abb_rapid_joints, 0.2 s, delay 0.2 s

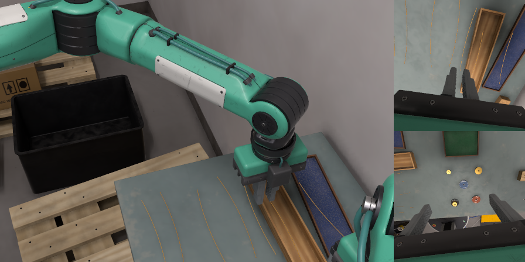R joints 96 46 -86 91 -86 98 -134, 635 -278 256, 0 0 -100, 0 -100 0, 110. L joints 87 13 -93 70 88 -86 143, 685 17 125, 1 0 -100, 100 -9 1, 12. Torso joints 644. Camera 368 -416 800, 28 65 -70, 92 -39 0
T_ROB_R: MoveAbsJ [95.9,46.3,-86.2,91.5,-85.8,97.8,-134.4], vmax, fine, tool0;
T_ROB_R: g_MoveTo 110.0;
T_ROB_L: MoveAbsJ [87.1,12.7,-92.7,70.3,87.6,-85.7,142.9], vmax, fine, tool0;
T_ROB_L: g_MoveTo 12.0;
Set_torso [644.0];

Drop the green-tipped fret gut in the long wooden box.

T_ROB_L: MoveAbsJ [87.2,13.0,-92.4,71.3,87.8,-86.2,143.5], vmax, fine, tool0;
